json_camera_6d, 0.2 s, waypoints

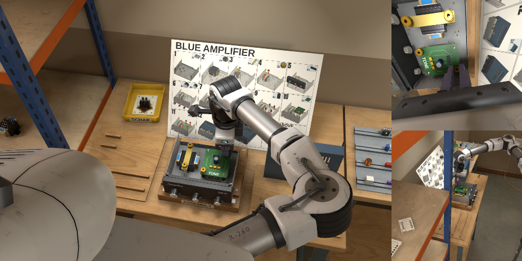R 81 51 1086, 4 63 78, 10 -78 62, 13. Base. Camera 961, -4 -63 -77
{"arm": {"position": [0.081, 0.051, 1.086], "rotation": [-0.995, -0.047, 0.093, 0.095, -0.777, 0.622], "gripper": 0.013}, "base": [0.000, 0.000, 0.000]}

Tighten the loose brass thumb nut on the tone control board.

{"arm": {"position": [0.081, 0.051, 1.086], "rotation": [-0.852, -0.381, 0.359, 0.521, -0.679, 0.517], "gripper": 0.007}, "base": [0.000, 0.000, 0.000]}
